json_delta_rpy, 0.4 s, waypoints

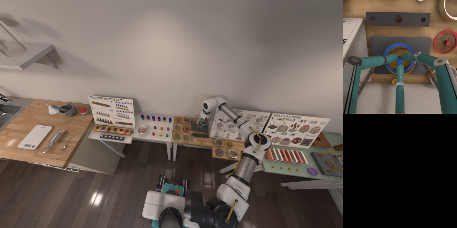R 632 -182 948, -1 0 -100, 46 89 -1, 7, tips 0 -10 199, 8 4 199, -9 6 199. Base. Camera 77 4 1875, 56 9 -82, 16 -99 0

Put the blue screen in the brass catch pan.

{"arm": {"position": {"x": 20.5, "y": 1.7, "z": -18.0}, "rotation": {"roll": 0.1, "pitch": -0.4, "yaw": -1.0}, "grip": 0.00, "thumb": {"thumb_x": 0.0, "thumb_y": 10.7, "thumb_z": -4.1}, "index": {"index_x": -14.7, "index_y": -8.4, "index_z": -6.4}, "middle": {"middle_x": 14.1, "middle_y": -8.5, "middle_z": -6.1}}}
